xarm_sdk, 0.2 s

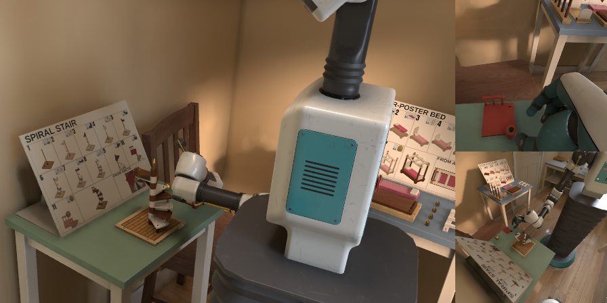R 389 -478 63, 37 -29 -88, -61 -79 0, 14, tips 15 27 125, 15 67 125, 6 43 74, -10 40 66, -21 39 59. Base. Camera -84 852 872, 26 -87 -42, -94 -33 10
arm.set_servo_cartesian([389.3, -478.4, 63.4, 179.9, -28.0, -37.8])
arm.set_gripper_position(122)
arm.move_thumb(15.1, 26.6, 124.5)
arm.move_index(15.4, 67.4, 125.0)
arm.move_middle(6.4, 43.4, 74.0)
arm.move_ring(-10.0, 40.0, 65.6)
arm.move_little(-21.4, 38.6, 59.2)
base.move(0.0, 0.0, 0.0)

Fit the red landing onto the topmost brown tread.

arm.set_servo_cartesian([403.2, -488.7, 40.9, 179.9, -28.1, -38.2])
arm.move_thumb(15.2, 27.0, 124.5)
arm.move_index(15.3, 67.6, 125.0)
arm.move_middle(6.4, 43.2, 73.9)
arm.move_ring(-10.0, 40.0, 65.8)
arm.move_little(-21.1, 38.6, 59.2)
base.move(0.0, -0.1, 0.0)
